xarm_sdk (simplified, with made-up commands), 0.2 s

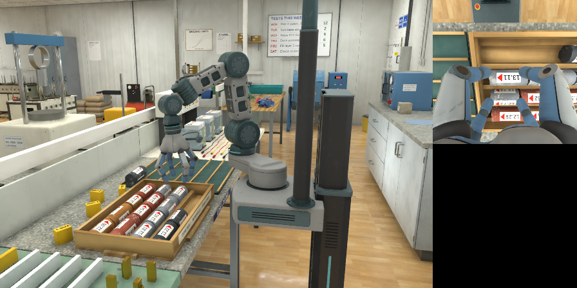R 382 69 111, -9 1 -100, 71 70 -6, 79, tips 0 -49 157, 49 0 158, 0 49 157, -49 0 157. Base. Camera -46 1262 537, 22 -94 -24, -97 -23 -1
arm.set_servo_cartesian([382.3, 69.1, 110.6, -176.7, -4.0, 134.2])
arm.set_gripper_position(417)
arm.move_thumb(0.0, -49.0, 157.4)
arm.move_index(49.5, 0.0, 157.8)
arm.move_middle(0.0, 48.8, 156.9)
arm.move_ring(-48.5, 0.0, 156.9)
base.move(0.0, 0.0, 0.0)

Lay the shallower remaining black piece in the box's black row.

arm.set_servo_cartesian([396.3, 15.3, 110.5, -176.9, -3.0, 134.2])
arm.set_gripper_position(420)
arm.move_thumb(0.0, -48.3, 157.3)
arm.move_index(49.4, 0.0, 157.9)
arm.move_middle(0.0, 49.6, 156.9)
arm.move_ring(-48.9, 0.0, 157.0)
